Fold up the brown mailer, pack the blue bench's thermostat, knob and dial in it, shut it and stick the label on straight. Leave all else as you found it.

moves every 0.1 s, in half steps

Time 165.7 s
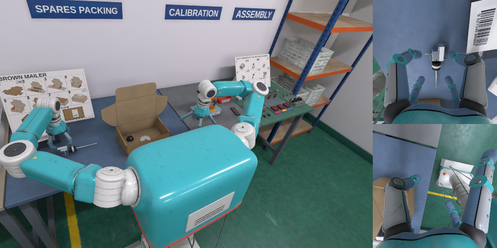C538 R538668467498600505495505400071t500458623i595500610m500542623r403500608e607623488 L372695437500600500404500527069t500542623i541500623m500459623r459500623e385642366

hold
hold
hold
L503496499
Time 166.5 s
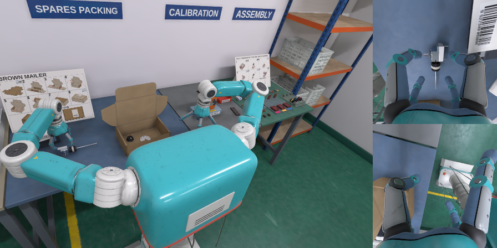C538 R539668467498600505495505400071t500458623i595500610m500542623r403500608e607623488 L373699438500600500404500527069t500542623i541500623m500459623r459500623e385643366

L505570510
L503568502t500496500i496500500m500504500r504500500
L501548498t500495500i495500500m500505500r505500500
L501528498m500505500r505500500
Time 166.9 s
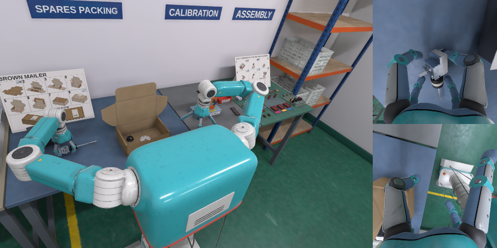C538 R538668467498600505495505400071t500458623i595500610m500542623r403500608e607623488 L373711439500600500404500527063t500539623i538500623m500462623r462500624e386649368

L501514498t500495500i495500500m500505500r506500500
Lt500495500i495500500m500505500r506500500
L501496498t500495500i495500500m500505500r506500500
Lt500495500i495500500m500505500r506500500
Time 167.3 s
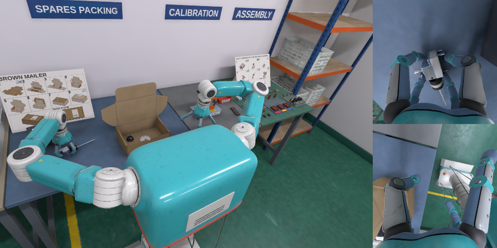C538 R538668467498600505495505400071t500458623i595500610m500542623r403500608e607623488 L373713439500600500404500527053t500533623i533500623m500467623r468500624e386650368

Lt500495500i495500500m500505500r506500500
Lt500495500i495500500m500505500r506500500
Lt500495500i495500500m500505500r506500500
Lt500495500i495500500m500505500r506500500
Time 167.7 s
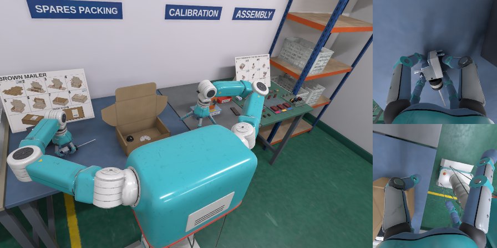C538 R538668467498600505495505400071t500458623i595500610m500542623r403500608e607623488 L373713439500600500404500527042t500527623i529500623m500471624r473500624e386650368

Lt500495500i500500499m500501500r507500499
Lt500495500i501500500r502500499
Lt500495500i501500500r501500499
Lt500495500
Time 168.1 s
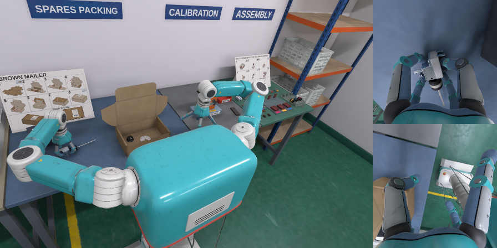C538 R538668467498600505495505400071t500458623i595500610m500542623r403500608e607623488 L373713439500600500404500527037t500521623i530500623m500471624r474500624e386650368

Lt500495500
L501494498t500498499i496500499m500505498r505500498
L501482498t500494497i488500496m500514495r513500495
L501464498t500490495i481500493m500522492r519500492
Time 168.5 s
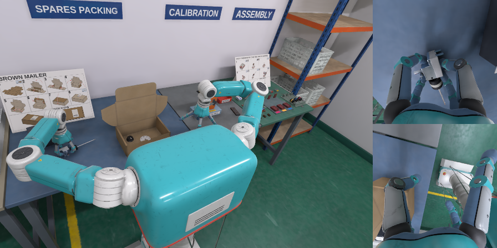C538 R538668467498600505495505400071t500458623i595500610m500542623r403500608e607623488 L373711439500600500404500527034t500519623i527500623m500471623r479500622e386650368

L509430501t500488494i480500492m500523490r519500492
L522406506m500524490r513500494
L550412514500496500500r512499495
L578436521500492500500m500522491r512499495
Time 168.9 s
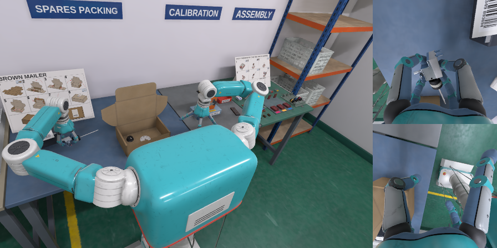C538 R538668467498600505495505400071t500458623i595500610m500542623r403500608e607623488 L381694442500600501403500525032t500517622i526500622m500472623r481500621e386643368

L597454526500492500500i482499492r512499495
L603464527500492500500i482499493m501522491r512499495
L605470528498490499500i482499492m501523490r512499495
L604470530500490500500i482499493m501523490r512499495
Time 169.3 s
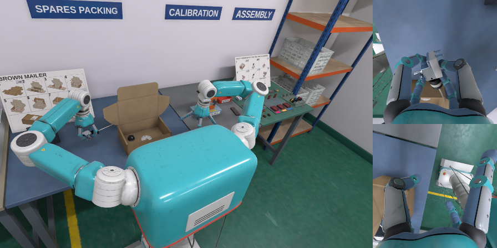C538 R538668467498600505495505400071t500458623i595500610m500542623r403500608e607623488 L403687448500600500402500518032t500517622i526500622m500472623r481500621e388640376

L604474530500490500500i482499493m501523490r512498495e525490552
L605480528501490498500i482498493m501523490r512498495e528490554
L606488529501490498500i482498493m501523490r512498495
L606494529500492500500i482498493m501523490r512498495
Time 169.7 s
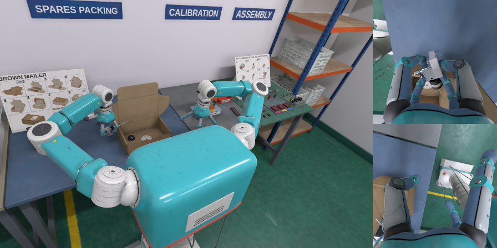C538 R538668467498600505495505400071t500458623i595500610m500542623r403500608e607623488 L426684455500600500401500511032t500517622i526500622m500472623r481500621e395639388

L606496529500494500500i482498493m502523490r512498495
L606498529501494498500i482498493m502523490r511497495
L604508530i482498493m502523490r511497495
L594524526i482497493m502523490r511497495
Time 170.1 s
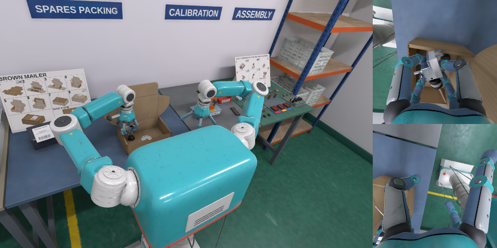C538 R538668467498600505495505400071t500458623i595500610m500542623r403500608e607623488 L449686462500600500400500508032t500517622i526500622m500472623r481500621e406639401

L565556516i482497493m502523490r511497495
L533588508i482497493m502523490r511497496
L511600502i482497493m502523490r511497496
L503592499i482497493m502523490r511497496
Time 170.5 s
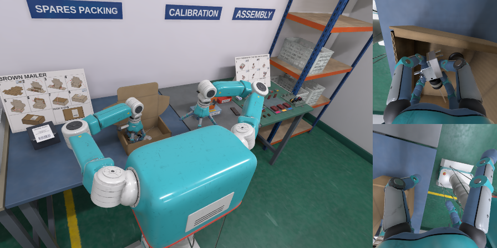C538 R538668467498600505495505400071t500458623i595500610m500542623r403500608e607623488 L456705463500600500400500508032t500517622i526500622m500472623r481500622e412649406

L501562498i482497492m502524489r511496495
L501530498i482497492m502524489r511496495
Li482497492m502523490r511496495
L499502497i482497492m503523490r509496497
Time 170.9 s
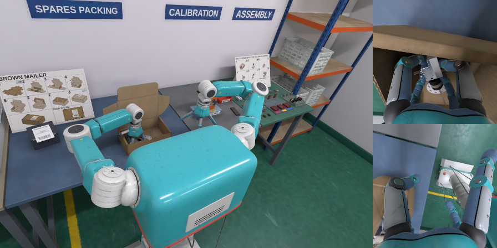C538 R538668467498600505495505400071t500458623i595500610m500542623r403500608e607623488 L456711463500600501400500508032t500517622i526500622m500472623r482500621e412653405

Li481496492m503523490r509496497
Li481496492m503523490r508496497
Lt500491495i481496492m503523490r508496497
Rt500496501i499500501m500505502r503500503 Li481496492m503523490r508496498
Rt500486502i492500506m500514503r511500508 Li481496492m503523490r508496498
Rt500478502i483500511m500524502r519500513 Li481496491m503523490r508496498
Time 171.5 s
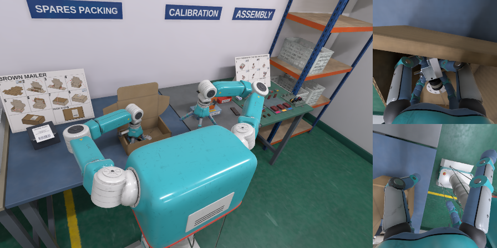C538 R538668467498600505495505400080t500453624i593500611m500547624r406500611e607623488 L456711463501600501400501508032t500517622i526500622m500472623r482500621e412654405

Rt500475499i480500511m500525499r521500512 Li481496491m503523490r508496498
Rt500482498i485500508m500519498 Li481496491m503523490r507495498
Rt500489498 Li481496491m503523490r507495498
Rt500495499m500504499 Li481496491m503523489r507495498
